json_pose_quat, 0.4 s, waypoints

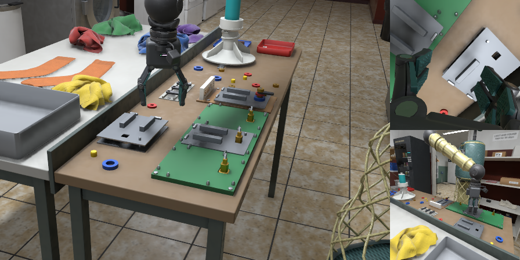R 816 -155 109, -1 1 -100, 98 -19 -1, 82. Camera 1073 864 515, -29 -86 -42, -95 30 5
{"arm": {"position": [0.816, -0.155, 0.109], "rotation": [0.006, -0.773, -0.635, 0.003], "gripper": 0.082}}

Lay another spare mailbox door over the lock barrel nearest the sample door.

{"arm": {"position": [0.880, -0.183, 0.094], "rotation": [0.001, -0.887, -0.462, 0.001]}}
